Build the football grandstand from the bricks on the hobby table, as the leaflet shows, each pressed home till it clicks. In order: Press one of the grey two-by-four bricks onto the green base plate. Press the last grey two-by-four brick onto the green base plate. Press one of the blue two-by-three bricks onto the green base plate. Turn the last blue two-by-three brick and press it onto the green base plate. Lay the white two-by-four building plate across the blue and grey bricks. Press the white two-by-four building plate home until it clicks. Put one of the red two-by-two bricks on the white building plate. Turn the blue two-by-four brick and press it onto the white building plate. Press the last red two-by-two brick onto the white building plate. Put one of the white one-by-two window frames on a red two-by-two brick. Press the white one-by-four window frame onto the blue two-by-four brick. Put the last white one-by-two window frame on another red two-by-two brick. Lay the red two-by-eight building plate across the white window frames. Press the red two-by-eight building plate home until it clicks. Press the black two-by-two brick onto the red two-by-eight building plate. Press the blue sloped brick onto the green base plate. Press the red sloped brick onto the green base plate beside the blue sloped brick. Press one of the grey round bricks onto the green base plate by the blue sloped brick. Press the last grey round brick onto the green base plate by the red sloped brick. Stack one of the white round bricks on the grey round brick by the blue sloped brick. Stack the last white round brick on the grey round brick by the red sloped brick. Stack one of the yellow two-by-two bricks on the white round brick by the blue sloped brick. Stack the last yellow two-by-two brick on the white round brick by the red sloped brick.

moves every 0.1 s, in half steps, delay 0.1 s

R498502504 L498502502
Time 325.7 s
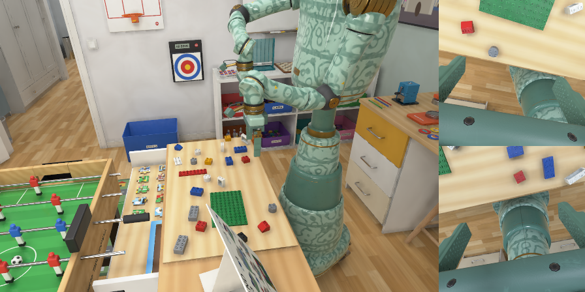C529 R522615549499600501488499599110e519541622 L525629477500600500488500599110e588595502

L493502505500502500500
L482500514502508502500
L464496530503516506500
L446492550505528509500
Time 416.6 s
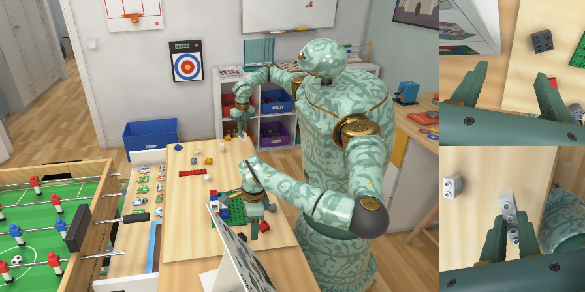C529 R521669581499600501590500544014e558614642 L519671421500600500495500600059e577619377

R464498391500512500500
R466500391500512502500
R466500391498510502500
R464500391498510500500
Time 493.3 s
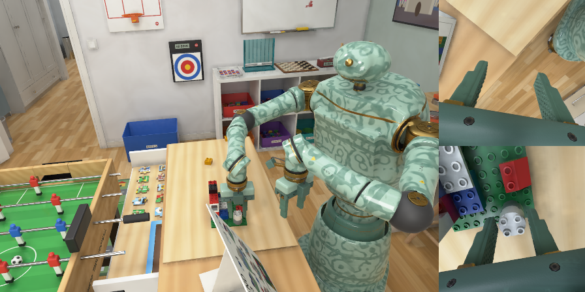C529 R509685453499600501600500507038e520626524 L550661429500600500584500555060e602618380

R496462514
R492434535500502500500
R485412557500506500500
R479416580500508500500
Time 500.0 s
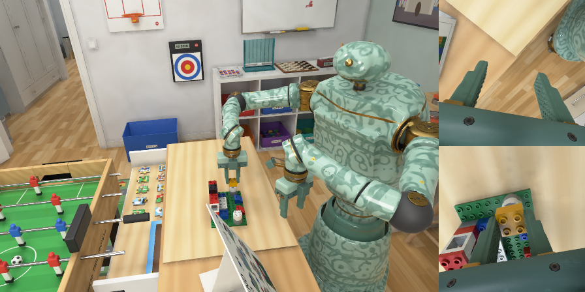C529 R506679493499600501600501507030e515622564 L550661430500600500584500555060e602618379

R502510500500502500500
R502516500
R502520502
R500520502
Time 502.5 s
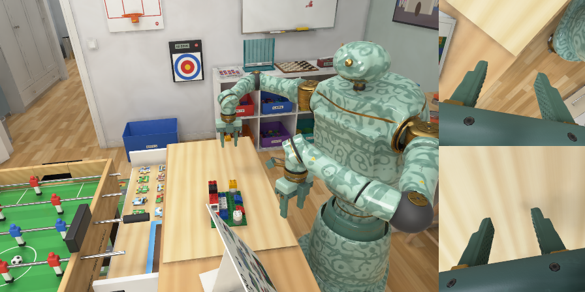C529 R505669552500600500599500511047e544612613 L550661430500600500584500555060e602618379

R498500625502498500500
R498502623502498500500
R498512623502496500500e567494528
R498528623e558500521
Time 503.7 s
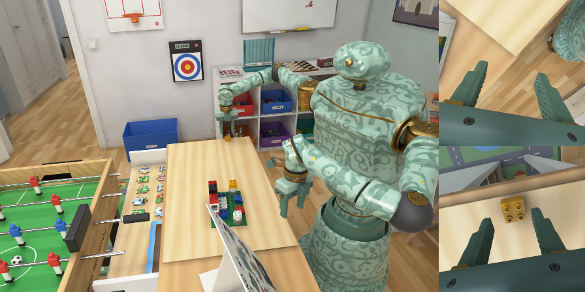C529 R504683611500600501599500515047e572609627 L550661430500600500584500555060e602618380

R502512498
R504526500500502500500
R504532500
R502532500
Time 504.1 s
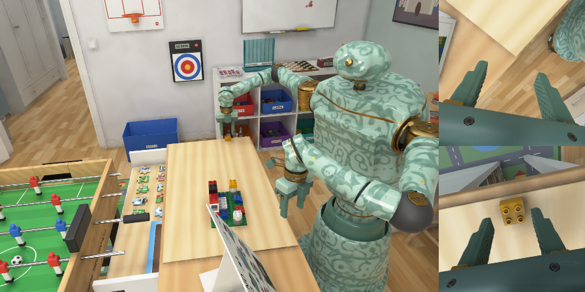C529 R504686611500600501599500514047e571609627 L550661430500600500584500555060e602618380

R502522500
R502510500
R500504500
hold
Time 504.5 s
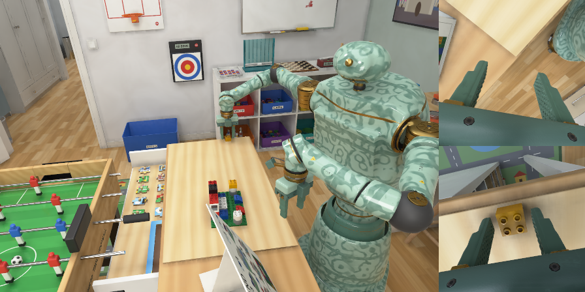C529 R505691611500600501599500514047e570610626 L550661430500600500584500555060e602618380

hold
R502498500500500500460
R502498500500500500460
R500498500500500500460
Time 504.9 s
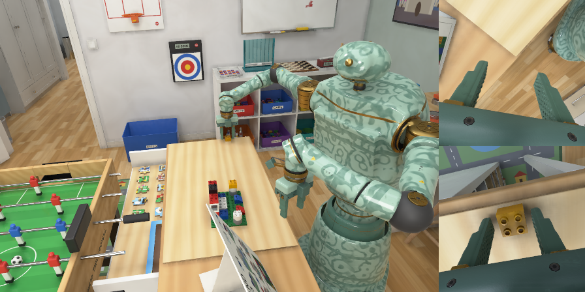C529 R505691611500600501599500514031e570610626 L550661430500600500584500555060e602618380

hold
hold
hold
R501482490
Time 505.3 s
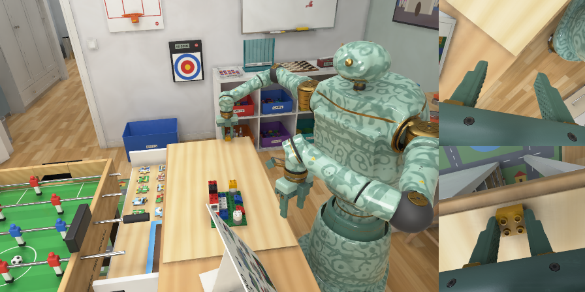C529 R504691611500600501599500514030e570610626 L550661430500600500584500555060e602618380

R503460476e512502503
R504434450
R503416424500502500500
R506424400
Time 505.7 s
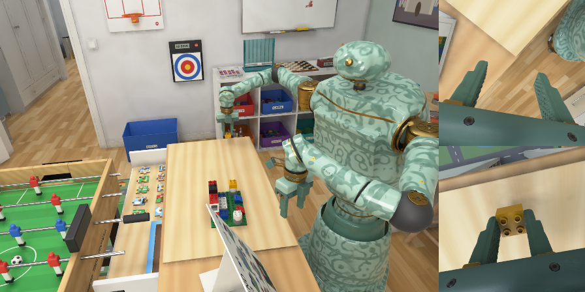C529 R505678600499600501599500513030e571609627 L550661430500600500584500555060e602618380

R505446384
R504474378498502500500
R504492378
R504500378
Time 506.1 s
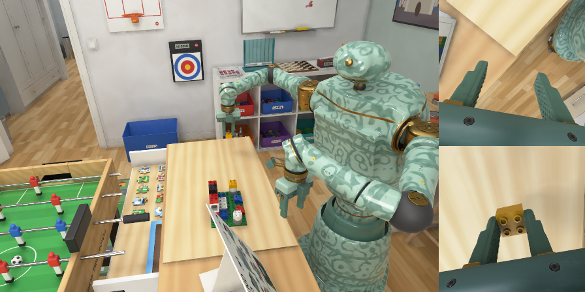C529 R505671578499600501599501512030e563609624 L550661430500600500584500555060e602618380

R504500378
R504500380498502500500
R506500380
R504498378498502500500e416508426
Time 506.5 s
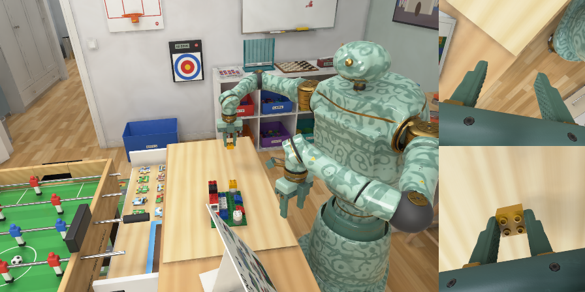C529 R506671547499600501599501511030e541614611 L550661430500600500584500555060e602618380

R504498378
R504498380
R504500380498502500500
R504498380
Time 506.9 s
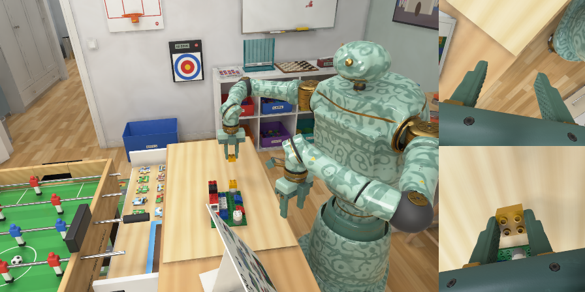C529 R507671524500600501600500510030e528615596 L550661430500600500584500555060e602618380

R504498380
R504498380
R504500380500502500500
R502500379
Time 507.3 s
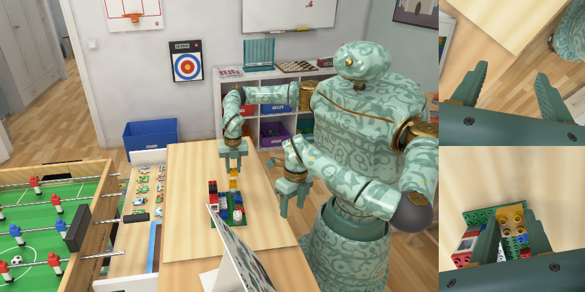C529 R508671494500600501600500508030e515617565 L550661430500600500584500555060e602618380

R502498379498502502500
R504498380
R504500382
R502500396498500500500
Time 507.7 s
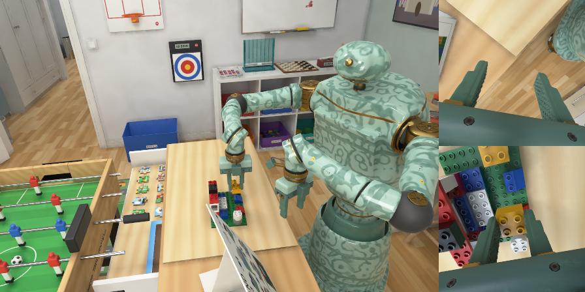C529 R509671467500600501600500507030e515617538 L550661430500600500584500555060e602618380

R500500413498502500500
R498512445
R499524472
R497528492
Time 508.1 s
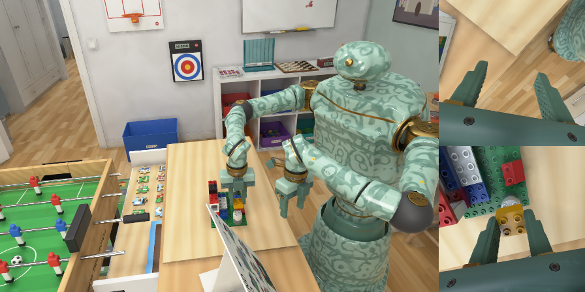C529 R509673454500600501600500506030e518617526 L550661429500600500584500555060e602618380

R498524498
R500514502
R500504502
hold
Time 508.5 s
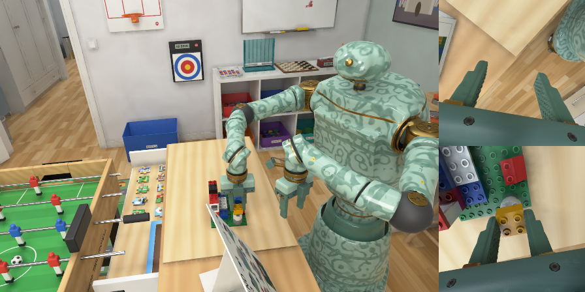C529 R509677453500600501600500506030e519620524 L550661430500600500584500555060e602618380

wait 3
R500504502
R500510502
R500510502
R502508500
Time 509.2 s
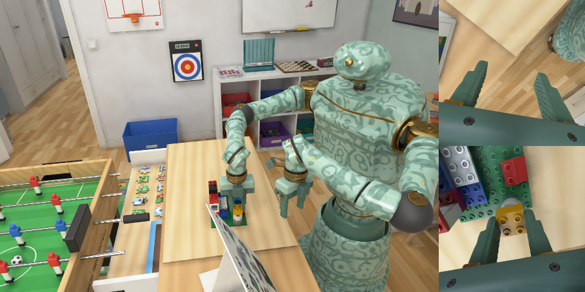C529 R508679453500600501600500506030e519621524 L550661429500600500584500555060e602618380

R502510500
R500514500
R500520500
R500520500
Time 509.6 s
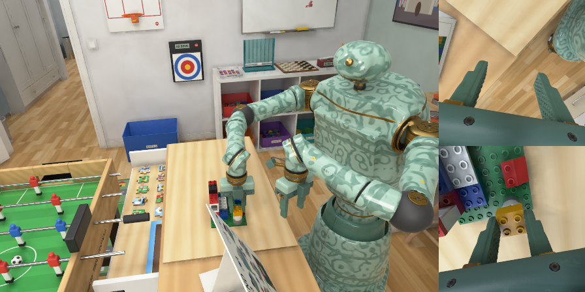C529 R508680453500600501600500506030e519622524 L551661430500600500584500555060e602618380

R500520500
hold
hold
R500510500
R500502500500500500510
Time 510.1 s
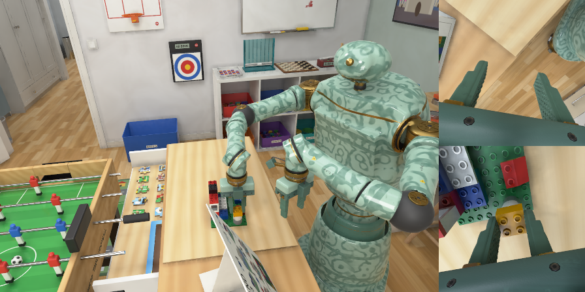C529 R508680453499600501600501506030e519622524 L551661430500600500584500555060e602619380

R502500500500500500508
hold
hold
R500496502
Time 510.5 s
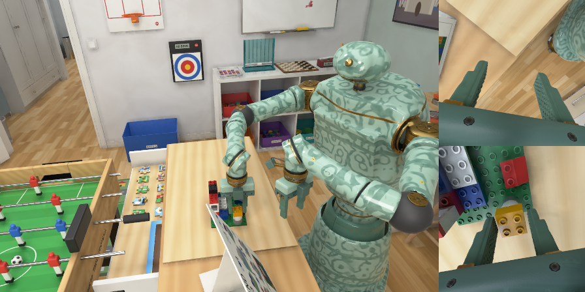C529 R509681453499600501600500506038e519622524 L550661429500600500584500555060e602618380

R500482504
R501460508
R501432530
R500410556e479456558
